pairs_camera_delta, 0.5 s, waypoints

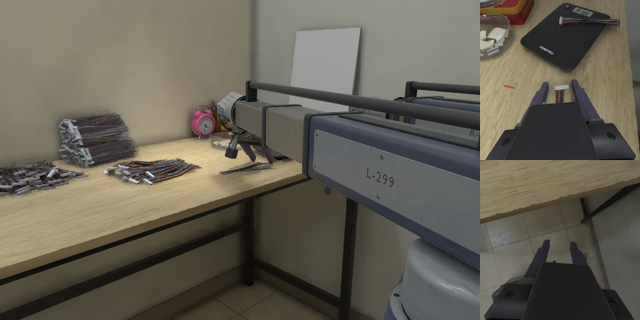R 258 76 1063, -15 81 56, 92 -10 39, 41. L 64 -5 1161, 35 52 78, 88 12 -47, 47. Camera 1040, 0 -97 -25

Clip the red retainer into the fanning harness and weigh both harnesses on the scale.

R: position x=+0 y=+0 z=+0 | L: position x=+2 y=+2 z=-1 rotation rx=-0.8 ry=-2.1 rz=-0.3
